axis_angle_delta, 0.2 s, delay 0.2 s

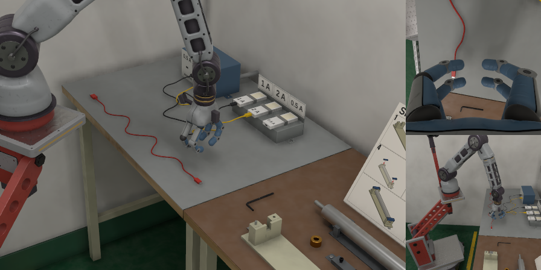R 519 -360 72, 2 5 -100, 98 -19 1, 28, tips 19 -22 131, 18 22 130, -18 22 131, -18 -22 130. Base. Camera -879 -1163 1096, 74 42 -52, 51 -86 2

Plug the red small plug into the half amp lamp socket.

position: -5.3 -1.2 -2.8; rotation: -0.05 0.05 -1.00 11.9; thumb: 0.0 0.0 0.0; index: 0.0 0.0 0.0; middle: 0.0 0.0 0.0; ring: 0.0 0.0 0.0
base: 0.0 0.0 0.0
